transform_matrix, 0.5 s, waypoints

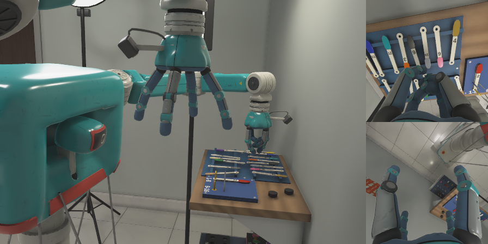R 404 -141 257, 0 0 -100, 0 100 0, 126, tips 0 -73 123, 72 0 123, 0 72 123, -72 0 123. L 499 389 64, 2 -1 -100, 70 -72 2, 0, tips 0 -12 105, 10 0 123, 0 16 78, -10 0 123. Base. Camera 546 -604 355, -28 94 -21, 96 29 3
right matrix: -1.000 0.000 -0.003 0.404 0.000 1.000 0.001 -0.141 0.003 0.001 -1.000 0.257; gripper: 0.126; thumb: 0.000 -0.073 0.123; index: 0.072 0.000 0.123; middle: 0.000 0.072 0.123; ring: -0.072 0.000 0.123
left matrix: 0.717 0.697 0.021 0.499 0.697 -0.717 -0.005 0.389 0.011 0.019 -1.000 0.064; gripper: 0.000; thumb: 0.000 -0.012 0.105; index: 0.010 0.000 0.123; middle: 0.000 0.016 0.078; ring: -0.010 0.000 0.123
base: 0.000 0.000 0.000

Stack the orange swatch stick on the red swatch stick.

right matrix: -1.000 0.000 -0.004 0.405 0.000 1.000 0.000 -0.141 0.004 0.000 -1.000 0.257
left matrix: -0.009 0.999 0.039 0.517 1.000 0.009 0.001 0.443 0.001 0.039 -0.999 0.053; thumb: 0.000 -0.014 0.103; middle: 0.000 0.017 0.079; ring: -0.010 0.000 0.124
